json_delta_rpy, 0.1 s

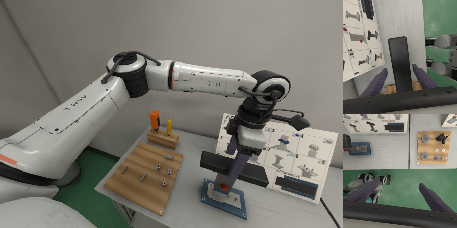R 343 -375 331, 0 0 -100, 0 -100 0, 128. L 457 -13 218, 0 0 -100, -99 -16 0, 82. Base. Head 30 32. Camera 148 44 557, 74 42 -53, 49 -87 0

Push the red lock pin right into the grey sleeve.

{"left": {"position": {"x": -4.1, "y": 9.5, "z": 10.4}}}
